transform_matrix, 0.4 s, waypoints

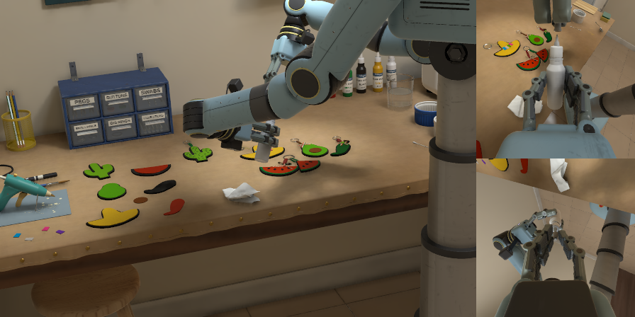R 452 -102 227, 0 63 -78, -63 -60 -49, 10. L 448 -47 157, -23 -86 -46, -97 18 15, 29. Camera -350 1433 815, 47 -79 -39, -87 -49 -6
right matrix: 0.775 -0.631 -0.002 0.452 -0.491 -0.605 0.627 -0.102 -0.397 -0.485 -0.779 0.227; gripper: 0.010
left matrix: 0.048 -0.973 -0.226 0.448 -0.486 0.175 -0.856 -0.047 0.873 0.151 -0.464 0.157; gripper: 0.029

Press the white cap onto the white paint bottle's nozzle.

right matrix: 0.775 -0.632 -0.007 0.453 -0.489 -0.606 0.628 -0.096 -0.401 -0.483 -0.778 0.219; gripper: 0.000
left matrix: 0.048 -0.973 -0.227 0.447 -0.486 0.175 -0.856 -0.047 0.873 0.151 -0.464 0.157; gripper: 0.022
